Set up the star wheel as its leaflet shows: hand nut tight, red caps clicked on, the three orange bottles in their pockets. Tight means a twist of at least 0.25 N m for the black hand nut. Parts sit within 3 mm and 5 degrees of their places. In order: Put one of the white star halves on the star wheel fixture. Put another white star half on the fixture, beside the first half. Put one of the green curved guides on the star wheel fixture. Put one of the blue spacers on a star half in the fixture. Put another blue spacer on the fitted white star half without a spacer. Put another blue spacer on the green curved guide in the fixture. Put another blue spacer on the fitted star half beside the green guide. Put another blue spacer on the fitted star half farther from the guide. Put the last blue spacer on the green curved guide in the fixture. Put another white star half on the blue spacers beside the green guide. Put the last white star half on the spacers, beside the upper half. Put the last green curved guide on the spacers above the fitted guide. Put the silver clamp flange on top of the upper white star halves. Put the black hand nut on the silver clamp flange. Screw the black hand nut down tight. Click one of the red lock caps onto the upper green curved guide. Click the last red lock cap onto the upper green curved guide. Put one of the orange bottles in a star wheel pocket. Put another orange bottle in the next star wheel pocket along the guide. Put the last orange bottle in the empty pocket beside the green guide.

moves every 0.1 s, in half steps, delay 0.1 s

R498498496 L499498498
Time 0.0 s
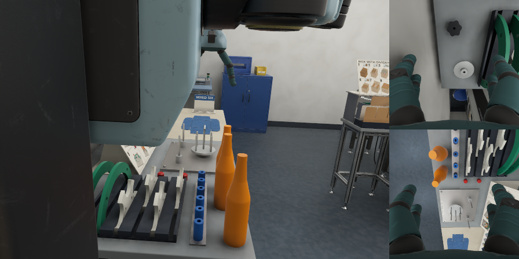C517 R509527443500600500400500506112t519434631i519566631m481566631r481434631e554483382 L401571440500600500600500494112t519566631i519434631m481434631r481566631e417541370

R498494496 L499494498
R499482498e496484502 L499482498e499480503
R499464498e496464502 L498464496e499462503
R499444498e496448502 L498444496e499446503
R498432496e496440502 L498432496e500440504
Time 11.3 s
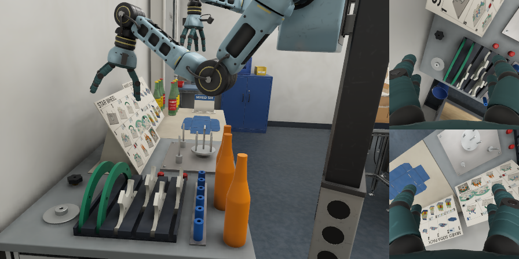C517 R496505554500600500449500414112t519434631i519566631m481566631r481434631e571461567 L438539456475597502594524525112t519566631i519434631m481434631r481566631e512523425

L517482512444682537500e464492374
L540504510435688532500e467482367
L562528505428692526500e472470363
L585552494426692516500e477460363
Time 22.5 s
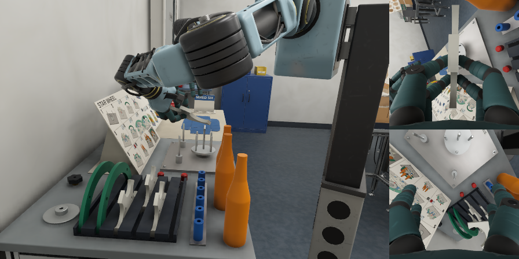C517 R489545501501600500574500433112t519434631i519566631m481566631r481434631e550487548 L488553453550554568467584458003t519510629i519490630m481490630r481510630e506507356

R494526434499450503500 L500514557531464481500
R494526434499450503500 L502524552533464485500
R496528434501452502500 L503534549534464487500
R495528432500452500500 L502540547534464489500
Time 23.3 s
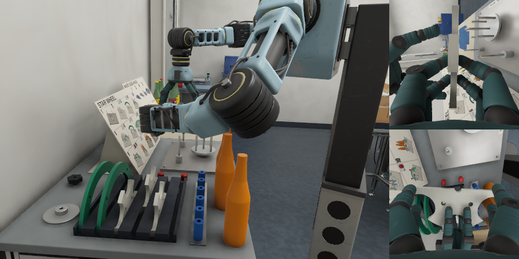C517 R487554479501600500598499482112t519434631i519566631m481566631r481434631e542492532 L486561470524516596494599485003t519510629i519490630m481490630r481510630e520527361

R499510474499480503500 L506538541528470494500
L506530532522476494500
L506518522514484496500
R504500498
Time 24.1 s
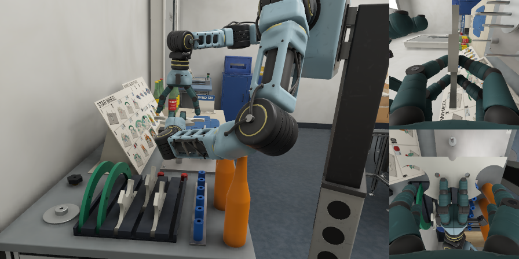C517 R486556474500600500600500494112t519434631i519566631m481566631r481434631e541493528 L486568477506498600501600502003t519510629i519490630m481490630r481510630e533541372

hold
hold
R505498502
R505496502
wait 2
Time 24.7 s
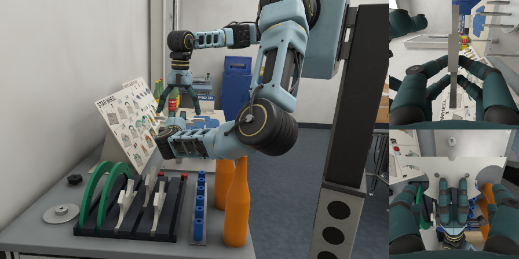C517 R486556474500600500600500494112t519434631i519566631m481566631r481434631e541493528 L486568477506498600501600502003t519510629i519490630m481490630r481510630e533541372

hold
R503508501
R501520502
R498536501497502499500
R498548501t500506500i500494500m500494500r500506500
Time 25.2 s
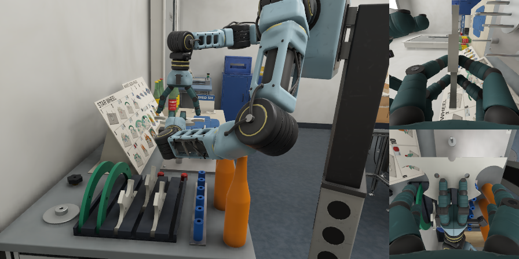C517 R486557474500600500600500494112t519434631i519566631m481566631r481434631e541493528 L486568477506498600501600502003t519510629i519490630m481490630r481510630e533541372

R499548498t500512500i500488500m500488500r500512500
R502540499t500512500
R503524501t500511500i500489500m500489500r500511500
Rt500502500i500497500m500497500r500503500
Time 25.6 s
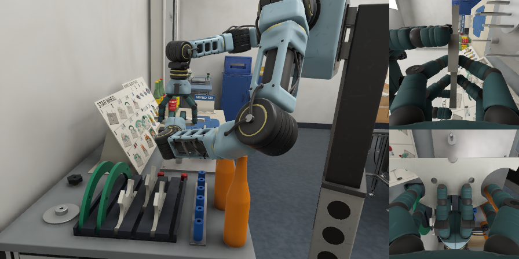C517 R486564474501600498600499493096t519444631i519557632m481557632r481443632e541497526 L486568477506498600501600502003t519510629i519490630m481490630r481510630e533541372

Rt500510501i500483502m500482502r500518502
Rt500522500i500466499m500465499r500536499
Rt500530499i500455495m500453495r500547495
Rt500529498i500456493m500459494r500542494
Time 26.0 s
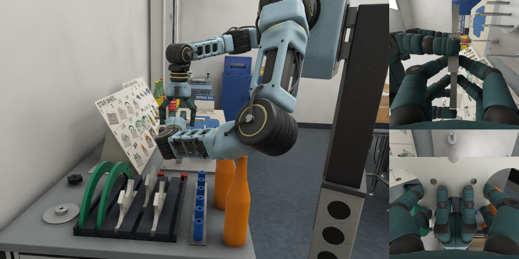C517 R486566474500600498600500493084t519449632i519549632m481548632r481451632e541497526 L486568478506498600501600502003t519510629i519490630m481490630r481510630e533541372

Rm500467495r500533495
Rt498524499i500462496m500476497r500524497
Rt498520500i500468498m500484499r500516499
Rt498516501i500475500m500490500r500510500
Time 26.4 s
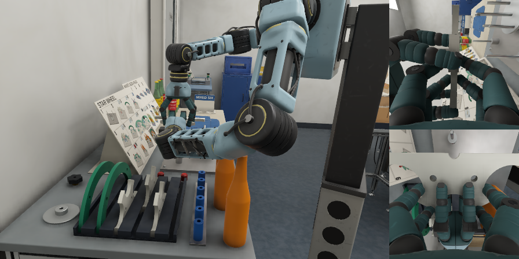C517 R486566473500600498600500493082t521450631i519549632m481539633r481460633e541497526 L487568478507498600501600502003t519510630i519491630m481490630r481510630e533541372

Rt498512501i500481500m500496500r500504500 Lt500489494i500520489m500520489r500480489
R504498505t498511501i501482500m501497500r501503500 L500496496t500501500i500501500m500500501r500500501
R504496505t498517501i501473500m501490500r501510500 L500494496t500502500i500498500m500498500r500502500
R504492505t498522500i501467498m501483499r501517499 L500492496t500503500i500496500m500496500r500504500
Rt498524500i501465497m501480498r501520498 L501494488t500508500i500489500m500490499r500509499
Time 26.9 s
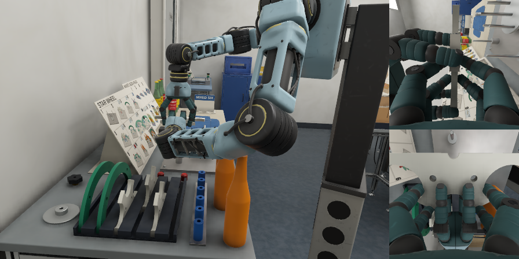C517 R486566474500600498600500493084t520449631i519550632m481541633r481458633e541497526 L486568478506498600501600502007t519513630i519489631m481489631r481512632e533541372

Ri501463497m501480498r501520498 L502496479t500511501i500489500m500489500r500510499
Rt498522500i501466497m501480498r501519498 L500500458t500508501i500492500m500492500r500508500e503484477
Ri501467498m501482499r501518499 L498502433t500503500i500496500r500504500e507476464
R503498503500502500500t498520500i501469498m501483499r501516499 L496502414496504502500t500500501r500501500
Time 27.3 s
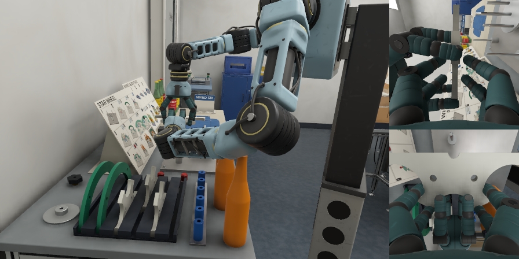C517 R486565474500600498600500493083t520450631i519550632m481541633r481459633e541497526 L486567475506498600501600502026t519522631i519479631m481479631r481521631e533540370

R504500509500508500500i501470499m501484499r501515499 L495504412493508503500t500499500
R507502521500518500500t498519501i501470499m501485499r501515499 L495506423485516505500
R509508533500532500500i501470499m501485499r501515499 L495508441477524508500
R512510545500542500500i501470499m501485499r501515499 L493510452472530511500
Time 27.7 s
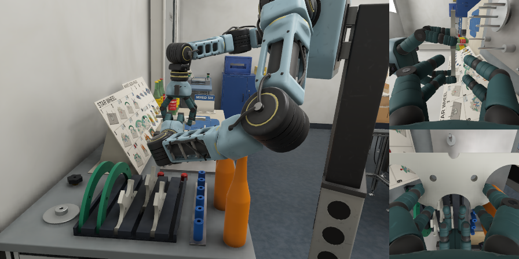C517 R486565475500600498599500489084t520450631i519550632m481541633r481459633e542497527 L485568461510502600499600498027t519522631i519478631m481478631r481522631e533534362

R515512551500548500500t498520501i501466498m501483499r501516499 L493512461467534511500
R515512552500550500500t498524500i502464497m502481499r502518499 L491512462466534511500
R515514552500550500500t498525499i502462496m502480498r502520498 L492510464466534511500
R515514552500550500500i502461496m502478498r502521498 L494510463466534511500
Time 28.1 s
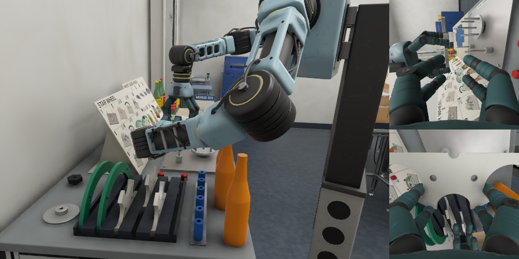C517 R487567483500600498594500465084t520450632i519550633m481541633r481459633e544498534 L484570453526519595492598482027t519522631i519478631m481478631r481522631e524527358

R516514554500550500500t498524499i502462496m502478497r502522497 L494512463466534511500
R514512555500552500500t498523500i502464497m502479498r502521498 L494512463466536513500
R514512555502552499500t497522500i502465497m502480498r502519498 L495512465467536515500
R514512555502552499500i502466497m502481498r502518498 L495512465469534519500
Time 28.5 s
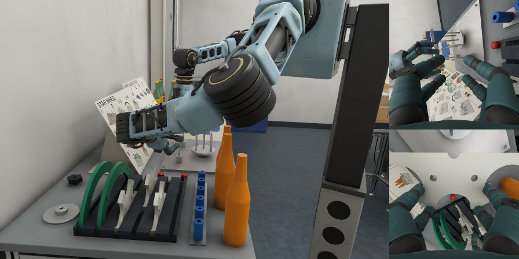C517 R489570491499600498580500439083t520450632i519550632m481541633r481460633e548499541 L483573447542538582481592467027t519522631i519478631m481478631r481522631e516521358

R514514553499550498500t497521500i502467498m502482498r502517498 L495512465471534522500
R515514552499550498500i502467498m502482498r502517498 L495512465472534524500
R515512552500550500500i502468498m502482498r502516498 L495512465472534526500
R516512554500552500500i502468498m502483498r502516498 L495512465475534527500
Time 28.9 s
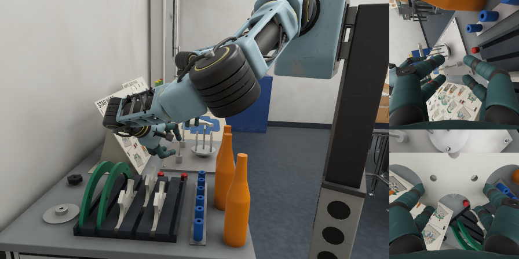C517 R491572500499600499559499419084t520450632i519550632m481541633r481459633e552501546 L482576441551556565464583457027t519522631i519478631m481478631r481522631e510518359

R514512555500552500500t498520500i502468498m503483498r503516499 L497512466476534529500
R514514555500552500500i503469498m503484499r503515499 L497512466476536529500
R514514553502550499500t497519500i503470498m503485499r503514499 L497512466476536529500
R515514552502550499500i503471499m503486499r503513499 L497512466475534527500
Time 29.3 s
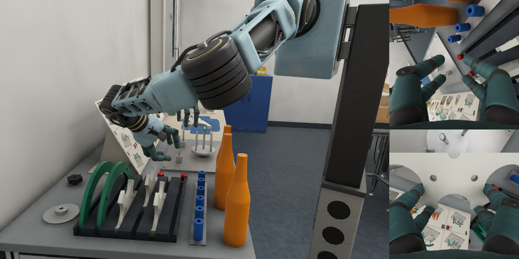C517 R493574509499600499532499405084t520450632i519550632m481541633r481459633e556502551 L481578435552572546443569455027t519522631i519478631m481478631r481522631e507515360

R515512552500550500500t497518500i503471499m503486499r503512499 L497512464478534528500
R515510546500544500500i503472499m503487499r503512499 L497512464480534529500
R510506537500534500500i503472499m503487499r503512499 L499512465484534532500
R508504523500522500500t498518501i503472500m503487500r503512500 L499512465486534533500
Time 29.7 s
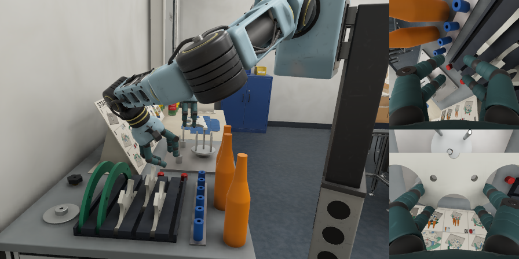C517 R495577517499600499505499400084t520450632i519550632m481541633r481459633e560503555 L480581428546584527425554461027t519522631i519478631m481478631r481522631e505513360

Ri503473500m503487500r503511500 L498514463489534534500
Rt498517501i503473500m503488500r503511500 L498514463492534535500
Rt498519500i503468498m503486499r503513499 L498514463493534536500
R503498501t498524500i503463497m503480498r503518498 L501514464493534536500
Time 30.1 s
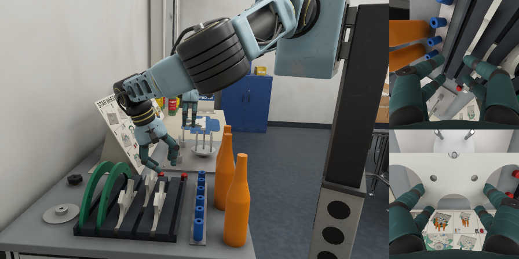C517 R495577520499600499495499400084t520450632i519550633m481542633r481459633e561503556 L479584422533593513410536473027t519522631i519478631m481478631r481522631e505508357

Rt498525500i503461496m503478498r503520498 L499512465493534536500
Rt498523500i503462496m503479498r503519498 L501514464492534535500
Rt497522500i503466497m503481498r503518498 L501514464494534534500
Ri503466498m503482498r503517499 L501512469494530529500
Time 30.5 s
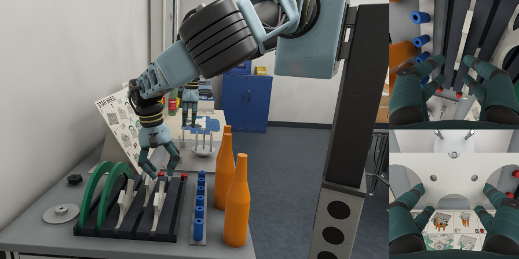C517 R495577520499600499495499400084t520450632i519550633m481541633r481460633e561503556 L478586416515599504402516491027t519522631i519478631m481478631r481522631e506502353

Rt497521500i503467498m504482498r504516499 L501508478497522523500
Ri504468498m504483498r504515498 L502504486498514514500
Ri504468499m504484499r504515499
Rt497520501i504468499m504484499r504515499
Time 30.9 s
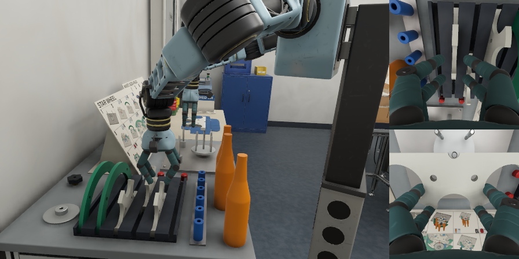C517 R495577520499600499495499400084t520450632i519550632m481541633r481459633e561503556 L477588411501600500400501505027t519522631i519478631m481478631r481522631e507496351

Ri504469498m504484499r504514499
Ri504469498m504484499r504514499
Rt497522500i504463497m504481499r504517499
R503500501t498526499i504460496m504478498r504520498 L502500499
R500506500i504459495m504477497r504521497 L504508498498500501500
R498516501502500499500t498525499i504460495m504477497r504521497 L503522497
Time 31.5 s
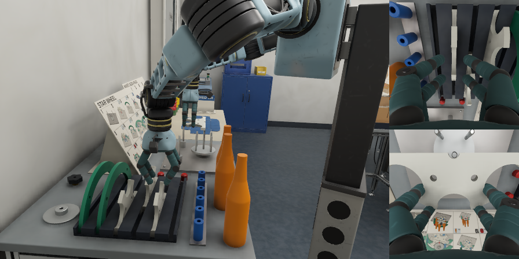C517 R495577520499600499495499400084t519450632i519550633m481541633r481459633e561503556 L477588411500600500400500506027t519522631i519478631m481478631r481522631e507496351

R498536501i504462496m504478497r504521497 L505538496
R498552501t497523500i504464497m504479498r504519498 L503554497
R501556502t497522500i504465497m504481498r504517498 L504562498
R503550501i504466498m504482498r504516499 L503564501t500496500i500504500m500504500r500496500
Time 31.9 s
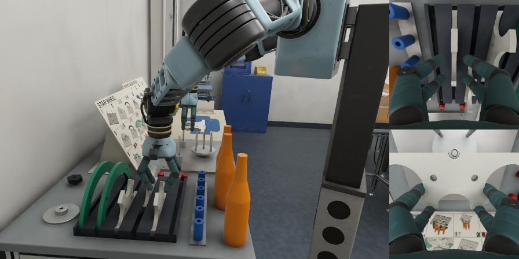C517 R495582520499600500495500400084t520450632i519550633m481541633r481460633e560505554 L477594410500600499400500506027t519522631i519478631m481478631r481522631e508500352

R504548500t497521500i504467498m504482498r504515499 L503556501
R504552500i504467498m504483499r504515499 L504544500t500496500i500504500m500504500r500496500
R504564500i504467498m504483499r504515499 L504526500t500496500i500504500m500504500r500496500
R503574501i504467498m505483499r505515499 Lt500496500i500504500m500504500r500496500
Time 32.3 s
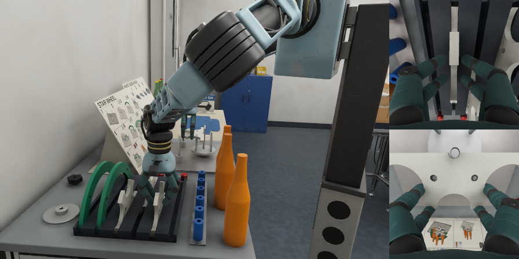C517 R495591520500600500495500400084t520450632i519550633m481541633r481460633e560509551 L477604410501600499400501506020t519518631i519481631m481482631r481519631e509508354

R503572501i505467498m505482499r505515499 Lt500496500i500504500m500504500r500496500
R503560501i505467498m505482498r505515499 Lt500496500i500504500m500504500r500496500
R503538501i505467498m505482498r505516499 L503500501t500496500i500504500m500504500r500496500
Ri505467498m505482498r505516499 Lt500496500i500504500m500504500r500496500
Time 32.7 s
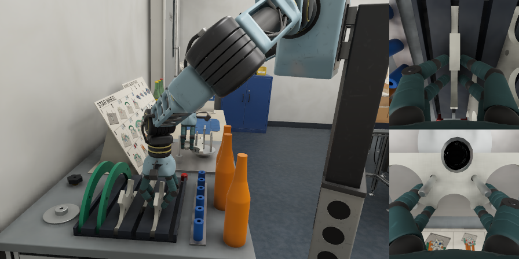C517 R494603520500600500495500400084t520450632i519550633m481541633r481460633e559515547 L478605410500600499400500506011t519513631i519486631m481486631r481515631e509509354

Ri505467498m505482499r505516499 Lt500496500i500504500m500504500r500496500
Ri505467498m505482499r505515499 Lt500501500i500499500m500499500r500496500
Ri505466498m505482498r505516498 Lt500496498i500506498m500506498r500494498
Rt497522500i505466497m505481498r505517498 Lt500486493i500522489m500522489r500480490
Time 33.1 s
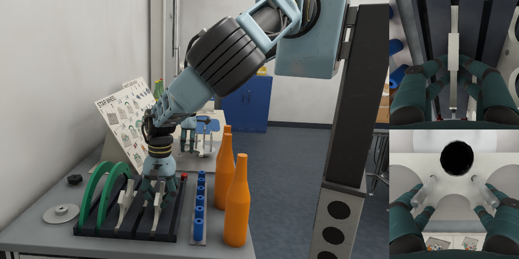C517 R494605520499600500495500400084t520450632i519550633m481541633r481460633e559516546 L478605410500600499400500506007t519511631i519488631m481488631r481512631e510509355

R503502501t499511501i503482501m503490500r503508500 L502492499t500477487i500534478m500534478r500468479
R503504501t501500500i500501500m500501500r500499500 L503480501t500475485i500537474m500537474r500465475
Rt500498500i500502500m500502500r500498500 L503458501m500535475
R503500501t499496500i500504500m500504500r500496500 L503432501i500535475
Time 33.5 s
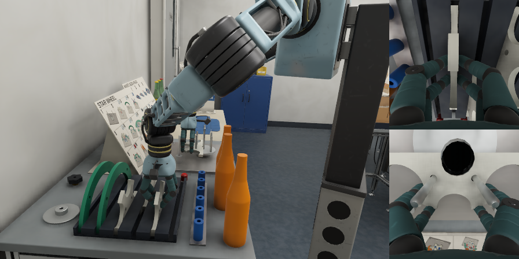C517 R494605520499600500495500400085t520450632i519551632m481542633r481459633e559516546 L478604410500600499400500506003t519509630i519490630m481490630r481510630e509508354

R504490500t499491500i500508500m500514500r500485500 L501412502499498498500
R504476500t499490500i500511500m500518499r500480499 L503404503499494494500
R503450501t499494499i500507499m500516498r500484498 L502408504500486487500
R503420501t499499499i500501499m500508498r500492498 L501418506503478479500
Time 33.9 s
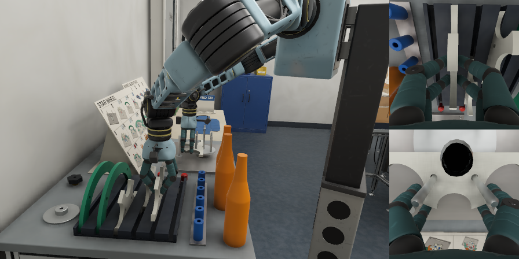C517 R495604520499600500495500400102t519441632i519559632m481553633r481448633e559515546 L477592410501600499400501505003t519509630i519490630m481490630r481509630e508499352

R502396499m500502499e502448539 L502426508504472470500
R502380499 L501430511506468466500
R501382493499496498500 L501432511506466464500
R500396485499486498500 L501434511506466464500
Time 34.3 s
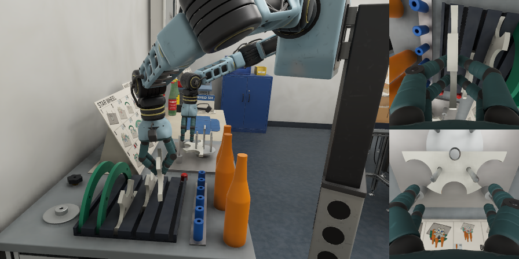C517 R494590520499600501495501400104t519440631i519560632m481560632r481440631e560508552 L478580411514599502401514491003t519509630i519490630m481490630r481509630e506493351

R499420474499474498500t500494501i500506500m500506500r500494500 L503440516507466464500
R496444462499464498500t500494501 L505450524511468466500
R494462454499456498500t500495500 L505464535516468468500
R493472451499452498500 L506480546522468472500
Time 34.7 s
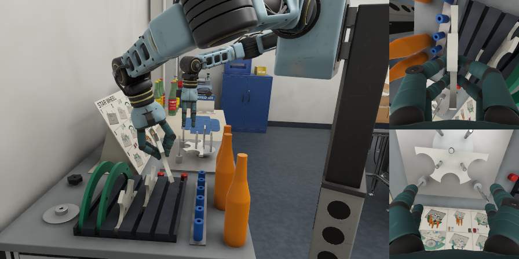C517 R494575517499600500507500400112t518435632i519564631m481564632r481436631e559502554 L478570414532594511410534473003t519509630i519490630m481490630r481509630e505492352

R493476451500450500500 L510492555527468472500
R492476449500448500500 L511498561528468474500
R494476450500448500500 L511498563530468475500t500477487i500536474r500466475
R494476450500450500500 L511500563529468478500
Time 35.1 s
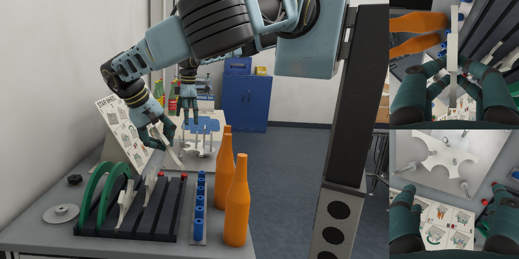C517 R492571508499600500534500406112t518434631i519566631m481566631r481434631e555500551 L479568423543585529422552464003t519509630i519490630m481490630r481509630e505497353

R494476448500450500500 L511500563531468477500
R494476448500450500500 L511500563529468478500e504532509
R494476448500450500500 L511500563528468476500e506532508
R494476450500450500500 L511500563530468475500
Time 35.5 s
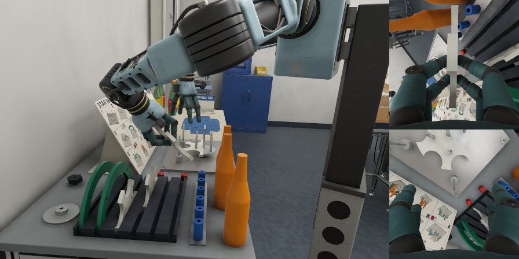C517 R491567500500600500559500420112t518434631i519566631m481566631r481434631e551498546 L480568434547572551437568462003t519509630i519490630m481490630r481509630e506503354

R494476450500448500500 L514502564531468477500
R494474448500448500500 L513502562531468477500
R494474448498450501500 L514502564529468478500
R494474448498450501500 L514502564528468476500
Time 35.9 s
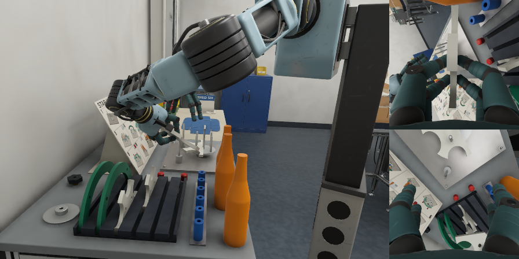C517 R489563491500600500580500440112t518434631i519566631m481566631r481434631e547496541 L482568445545556570454581465003t519509630i519490630m481490630r481509630e508509355

R494476450500450500500 L512502565528466476500
R494476450500450500500 L514502564528466476500
R494476450500450500500 L514502564529466478500
R493476451500452500500 L514502564529468478500
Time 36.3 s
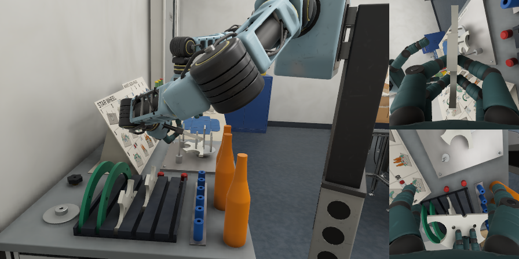C517 R488560483500600500594500465112t518434631i519566631m481566631r481434631e544495535 L483568455537537585472592472003t519509630i519490630m481490630r481509630e512517358

R495480456501458502500 L514502564531468477500e540560525
R498484468499468503500 L515502566531468477500
R500490480498478501500 L515502566529468478500
R500494491 L516502563528468480500e567570544
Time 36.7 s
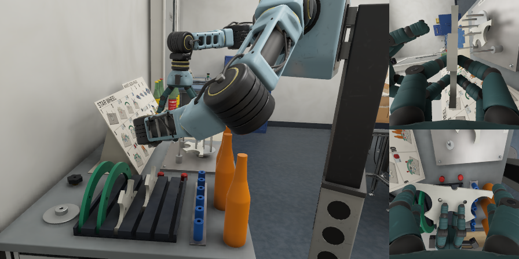C517 R487556475500600500599500490112t518434631i519566631m481566631r481434631e541493529 L484568466525517595489598485003t519509630i519490630m481490630r481509630e518527362

R503496497500496500500 L514502555526472486500e569566545
L513502542520476491500
L508500527514484496500
hold
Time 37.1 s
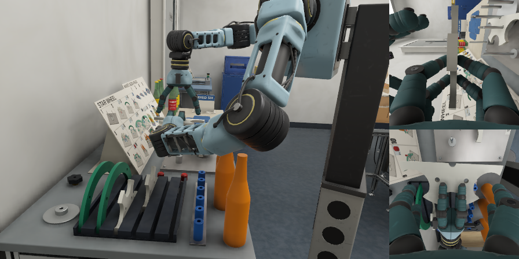C517 R486556474500600500600500494112t518434631i519566631m481566631r481434631e541493528 L486568476510501600499600499003t519509630i519490630m481490630r481509630e528537369

hold
Lt500478488m500536474
hold
L505498502
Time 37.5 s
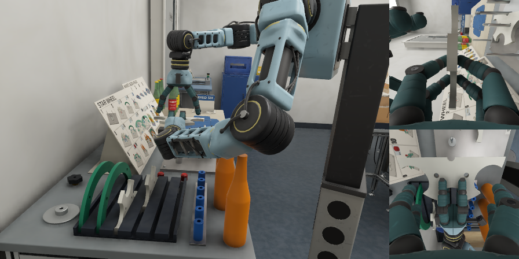C517 R486556474500600500600500494112t518434631i519566631m481566631r481434631e541493528 L486568477506498600500600502003t519509630i519490630m481490630r481509630e530539370

R503500501
R501508502498500501500
R498520501
R496536502496498500500
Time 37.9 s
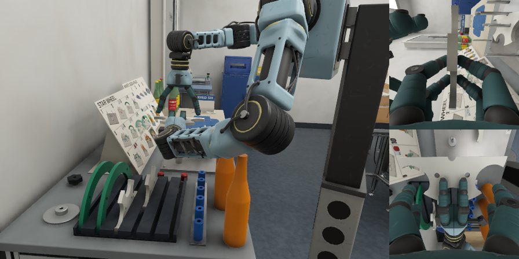C517 R486556474500600500600500494112t518434631i519566631m481566631r481434631e541493528 L486568477506498600500600502003t519509630i519490630m481490630r481509630e531539370

R497546499t500506500i500494500m500494500r500506500
R500546500t500512500i500488500m500488500r500512500
R502538499
Rt500511499i500490499m500490499r500510499
